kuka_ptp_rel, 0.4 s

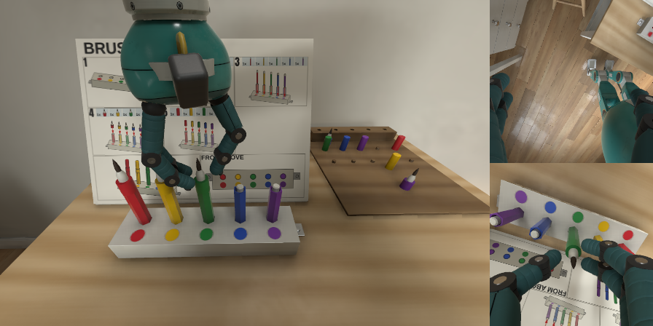R joints 80 41 -69 112 82 -92 -3, 371 -57 137, -1 -1 -100, 1 100 -1, 21, tips 0 -20 145, 12 19 147, -12 18 146. L joints 6 129 23 107 -47 94 -60, 313 358 418, 0 -1 -100, 1 -100 1, 126, tips 0 75 145, 12 -74 147, -12 -74 147. Torso joints 486. Base. Head -24 37. Camera 188 -35 277, 73 -33 -60, -41 -91 0

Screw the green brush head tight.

R: PTP_REL {A1 2.09, A2 0.54, A3 -2.49, A4 -0.47, A5 1.27, A6 2.33, A7 -47.42}
R: GRIP(21.0)
L: PTP_REL {A1 -0.19, A2 0.10, A3 0.00, A4 -0.03, A5 0.04, A6 -0.11, A7 -0.07}
